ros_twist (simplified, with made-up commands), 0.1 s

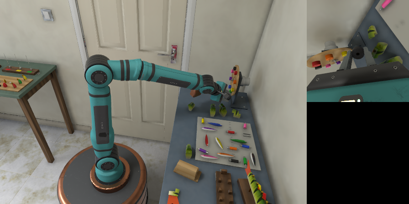R 723 347 138, 64 47 -60, -22 -64 -74, 35. Base. Camera 517 -734 875, -18 77 -61, 97 22 0

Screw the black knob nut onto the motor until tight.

twist: {linear: {x: -0.036, y: 0.186, z: 0.049}, angular: {x: 0.42, y: -0.81, z: -0.61}}
gripper: {position: 0.025}
cmd_vel: {linear: {x: 0.000, y: 0.000}, angular: {z: 0.00}}
